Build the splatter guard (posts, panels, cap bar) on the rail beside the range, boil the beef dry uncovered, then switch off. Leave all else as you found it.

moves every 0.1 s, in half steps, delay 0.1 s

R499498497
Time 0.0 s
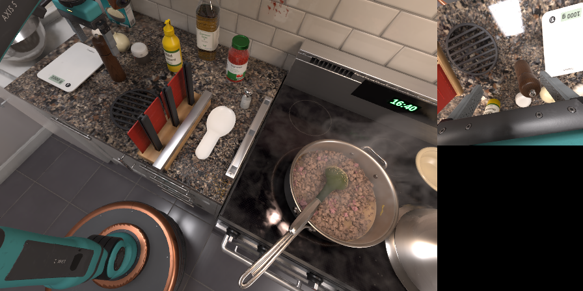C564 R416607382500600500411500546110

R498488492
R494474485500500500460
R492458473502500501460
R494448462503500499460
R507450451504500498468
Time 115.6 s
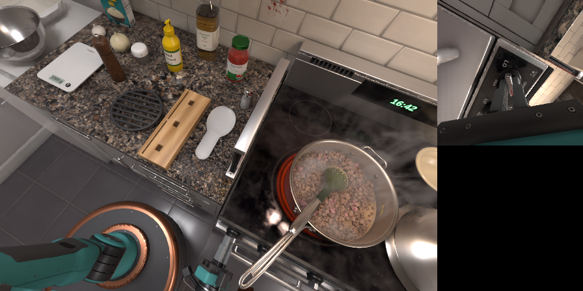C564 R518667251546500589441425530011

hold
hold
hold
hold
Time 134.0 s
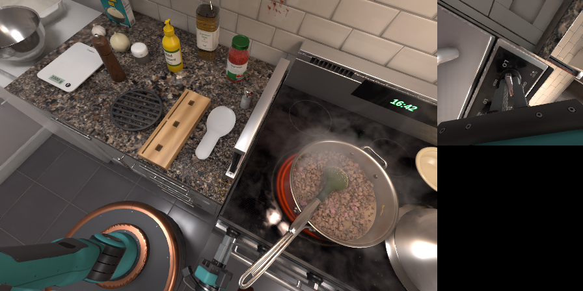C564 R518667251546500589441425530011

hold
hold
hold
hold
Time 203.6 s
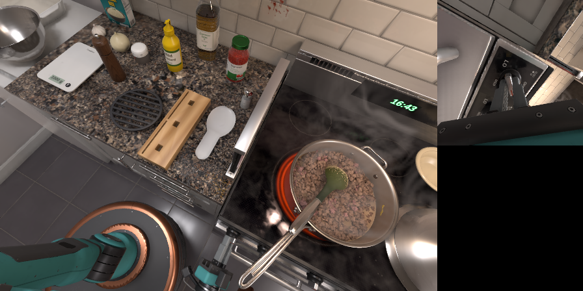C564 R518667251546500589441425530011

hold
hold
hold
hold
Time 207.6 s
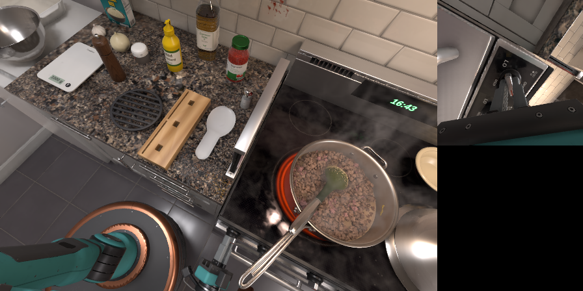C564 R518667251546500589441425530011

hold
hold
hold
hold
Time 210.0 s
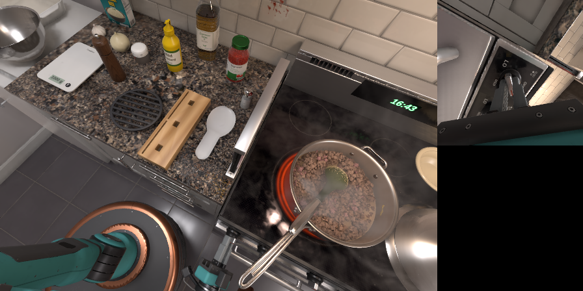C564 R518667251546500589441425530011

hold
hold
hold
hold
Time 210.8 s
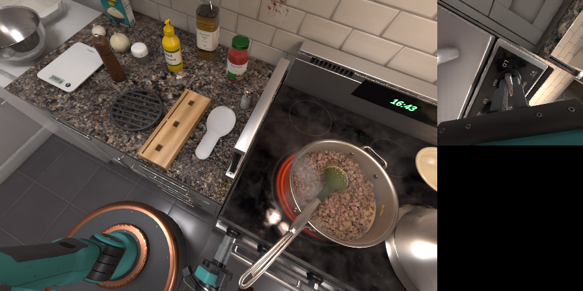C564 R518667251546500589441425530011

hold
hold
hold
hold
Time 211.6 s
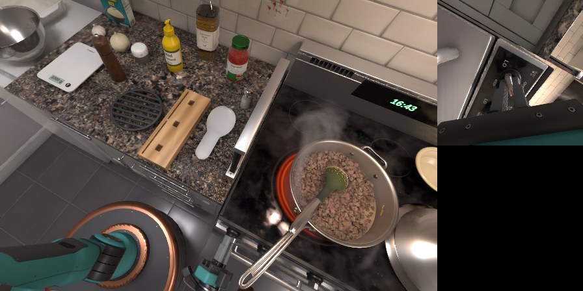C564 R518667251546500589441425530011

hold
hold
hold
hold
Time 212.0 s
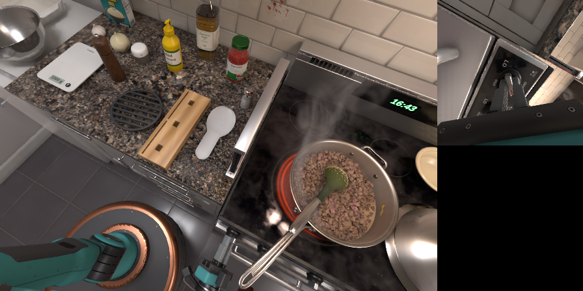C564 R518667251546500589441425530011

hold
hold
hold
hold
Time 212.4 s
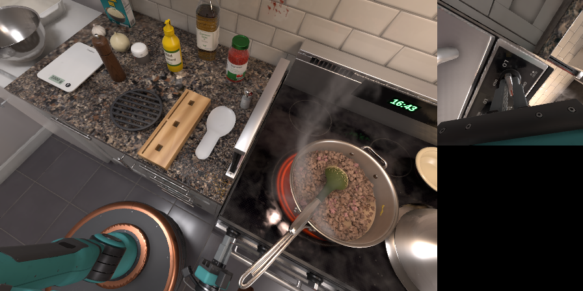C564 R518667251546500589441425530011

hold
hold
hold
hold
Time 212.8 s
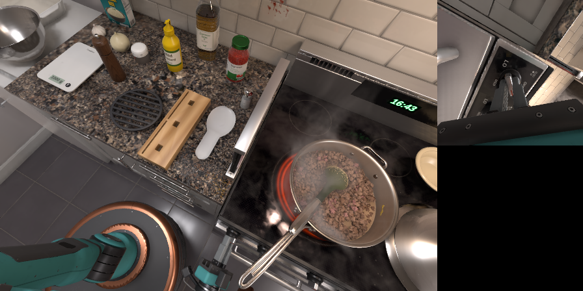C564 R518667251546500589441425530011

hold
hold
hold
hold
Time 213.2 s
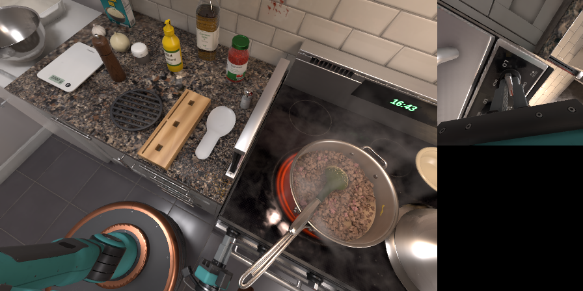C564 R518667251546500589441425530011

hold
hold
hold
hold
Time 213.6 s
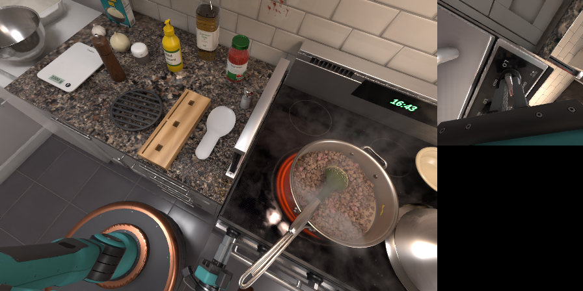C564 R518667251546500589441425530011

hold
hold
hold
hold
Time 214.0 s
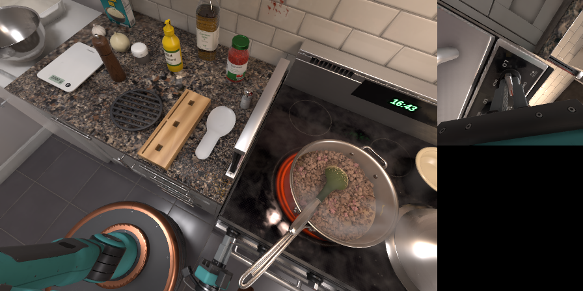C564 R518667251546500589441425530011

hold
hold
hold
hold
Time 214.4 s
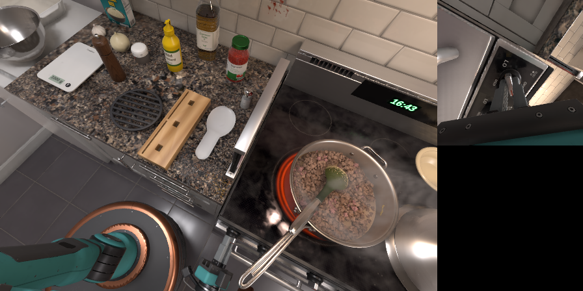C564 R518667251546500589441425530011

hold
hold
hold
hold
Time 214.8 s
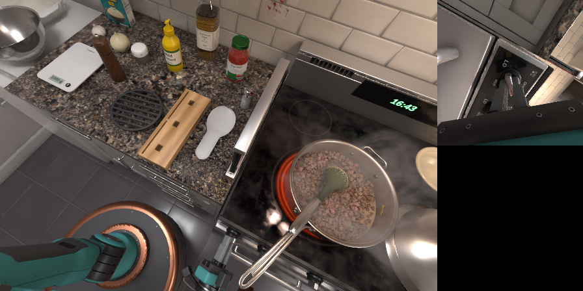C564 R518667251546500589441425530011

hold
hold
hold
hold
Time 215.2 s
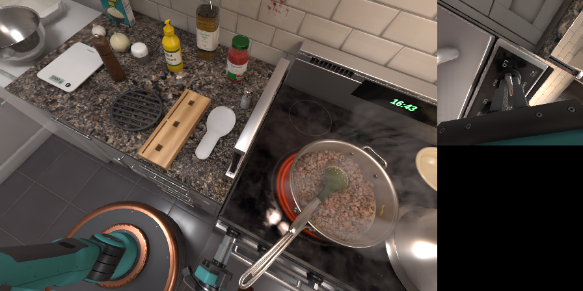C564 R518667251546500589441425530011

hold
hold
hold
hold
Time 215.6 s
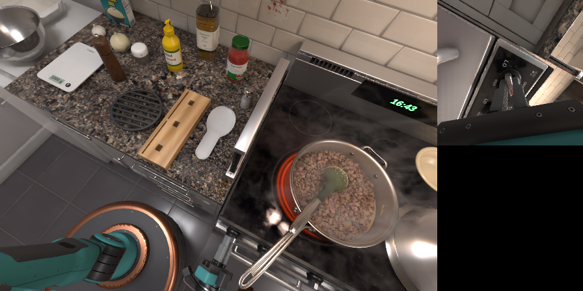C564 R518667251546500589441425530011

hold
hold
hold
hold
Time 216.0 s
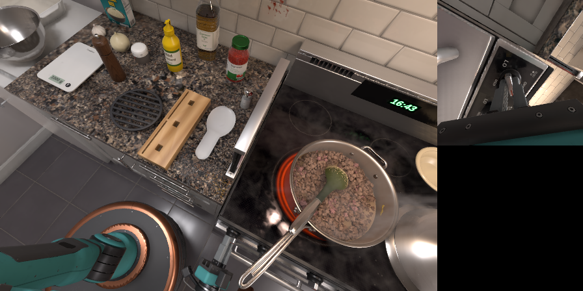C564 R518667251546500589441425530011

hold
hold
hold
hold
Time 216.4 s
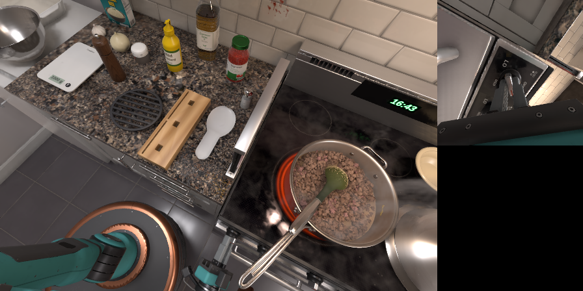C564 R518667251546500589441425530011

hold
hold
hold
hold
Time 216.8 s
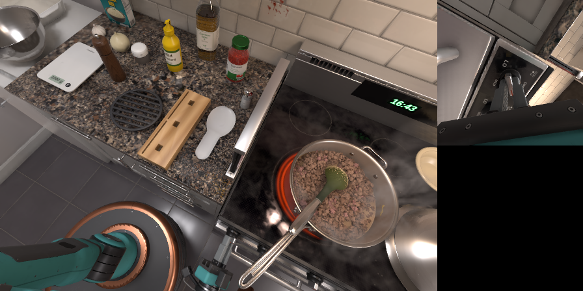C564 R518667251546500589441425530011

hold
hold
hold
hold
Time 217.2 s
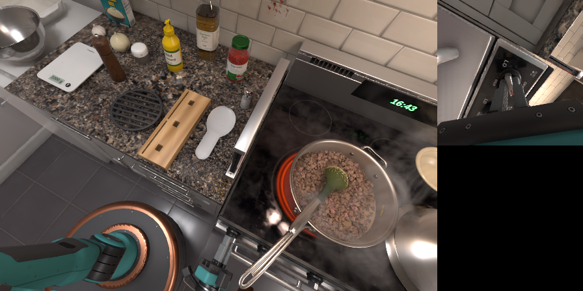C564 R518667251546500589441425530011

hold
hold
hold
hold
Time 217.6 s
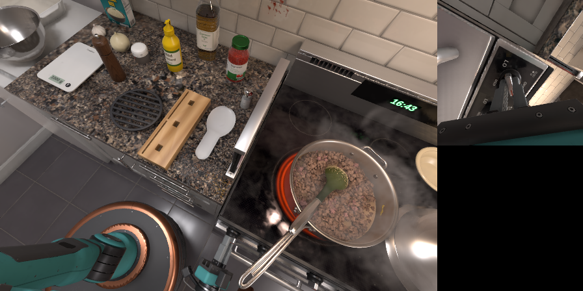C564 R518667251546500589441425530011

hold
hold
hold
hold
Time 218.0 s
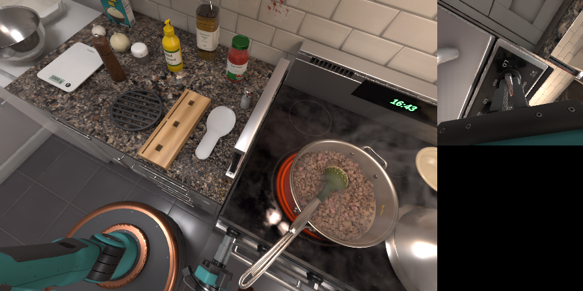C564 R518667251546500589441425530011

hold
hold
hold
hold
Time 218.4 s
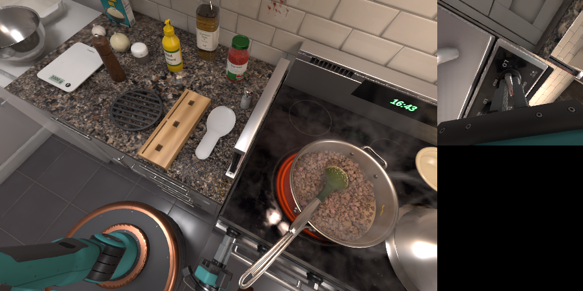C564 R518667251546500589441425530011

hold
hold
hold
hold
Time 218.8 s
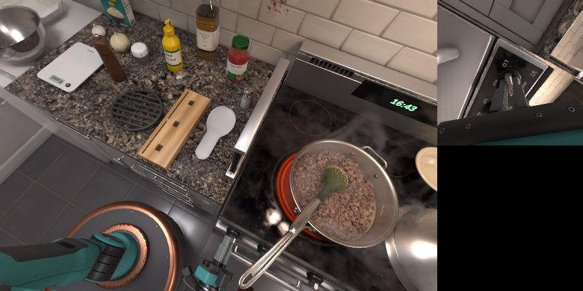C564 R518667251546500589441425530011

hold
hold
hold
hold
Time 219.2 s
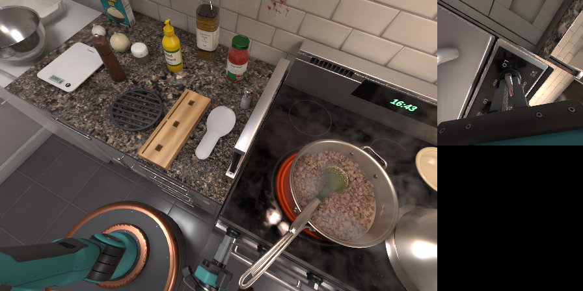C564 R518667251546500589441425530011

hold
hold
hold
hold
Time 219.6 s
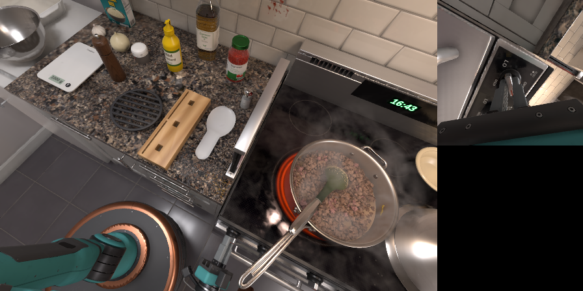C564 R518667251546500589441425530011

hold
hold
hold
hold
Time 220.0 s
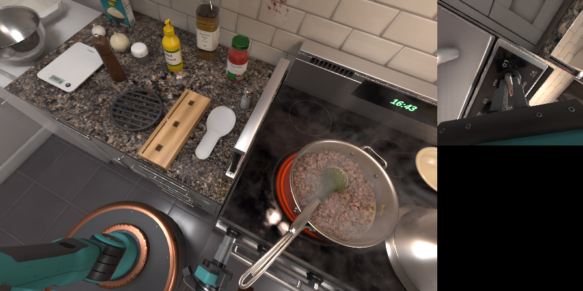C564 R518667251546500589441425530011

hold
hold
hold
hold
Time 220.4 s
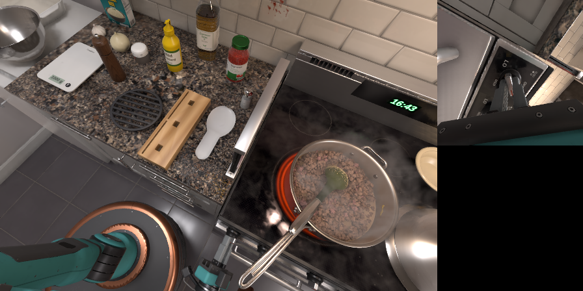C564 R518667251546500589441425530011

hold
hold
hold
hold
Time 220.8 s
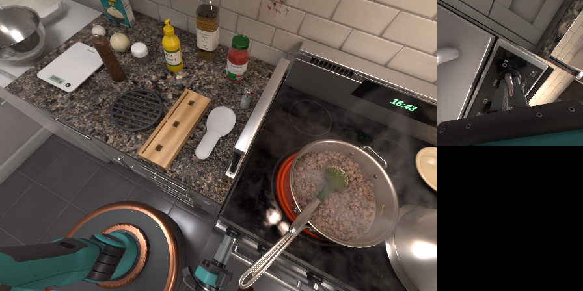C564 R518667251546500589441425530011

hold
hold
hold
hold
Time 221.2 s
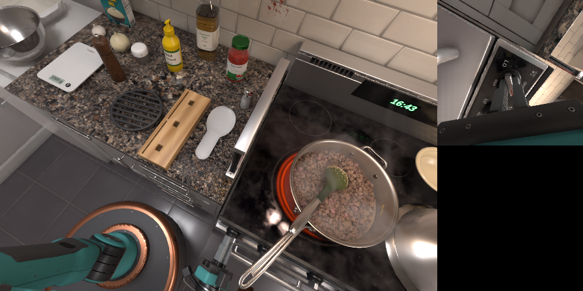C564 R518667251546500589441425530011

hold
hold
hold
hold
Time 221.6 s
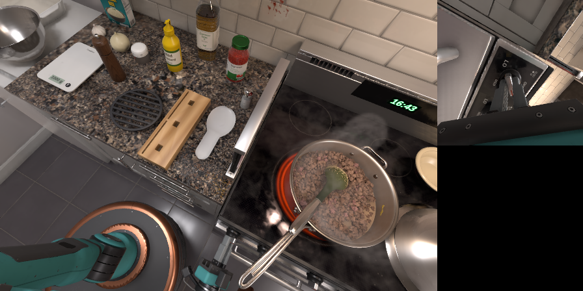C564 R518667251546500589441425530011

hold
hold
hold
hold
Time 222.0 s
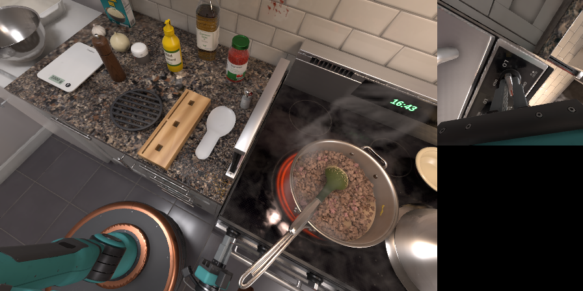C564 R518667251546500589441425530011

hold
hold
hold
hold
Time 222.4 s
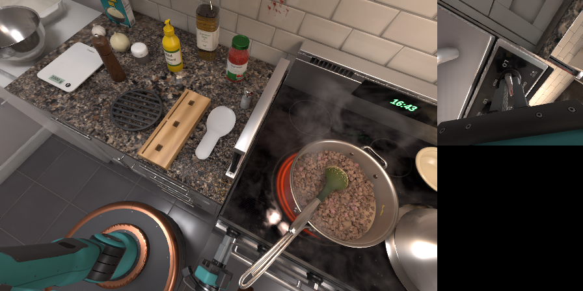C564 R518667251546500589441425530011

hold
hold
hold
hold
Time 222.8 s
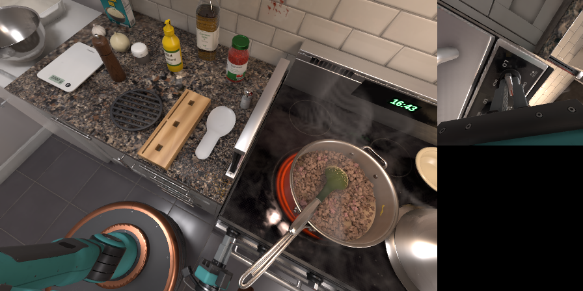C564 R518667251546500589441425530011

hold
hold
hold
hold
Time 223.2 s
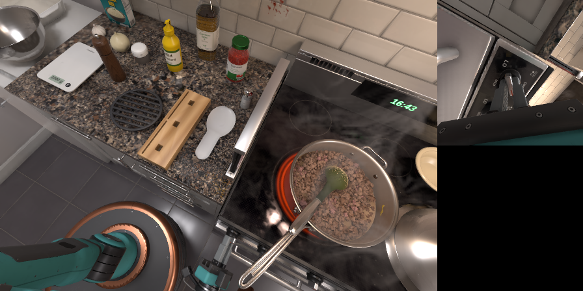C564 R518667251546500589441425530011

hold
hold
hold
hold
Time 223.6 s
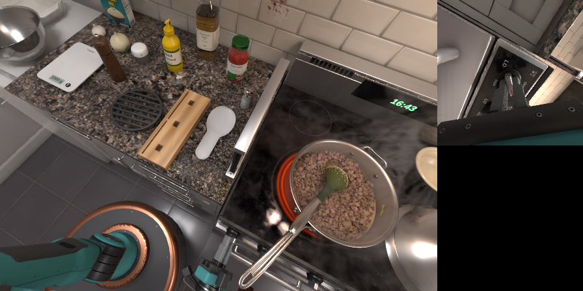C564 R518667251546500589441425530011

hold
hold
hold
hold
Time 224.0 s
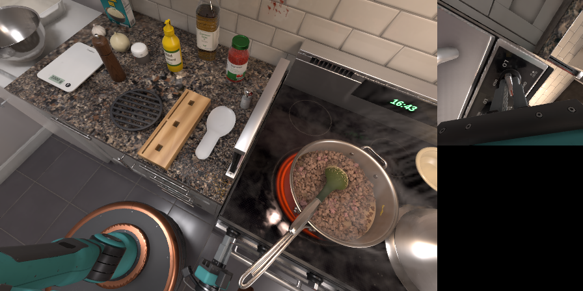C564 R518667251546500589441425530011

hold
hold
hold
hold
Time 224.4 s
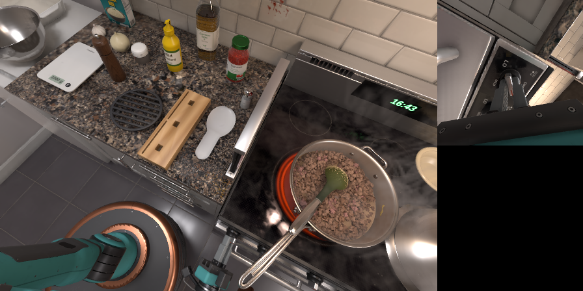C564 R518667251546500589441425530011

hold
hold
hold
hold
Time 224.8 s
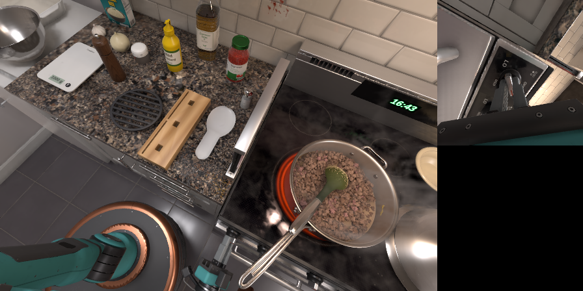C564 R518667251546500589441425530011

hold
hold
hold
hold
